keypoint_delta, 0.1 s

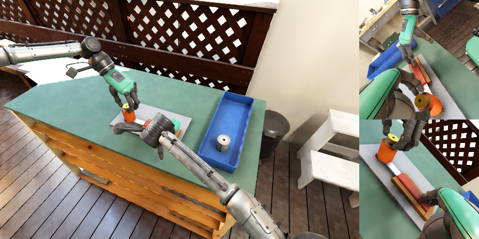R -58 494 353, 0 100 2, 8 -2 100, 96, tips 15 -12 123, 21 106 124, 4 106 125, -13 107 122, -28 104 102. L -204 445 480, -2 100 0, -90 -2 43, 36, tips 15 -21 125, 24 -72 125, 6 -72 126, -10 -40 66, -22 -39 59. Base. Camera 541, -1 74 68, 100 1 0

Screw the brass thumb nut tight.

R501504501499498496499502496t500500500m501498501 L499500500493500473513499526t500501500i500500500m500500500r500500500l501500500 B500500500
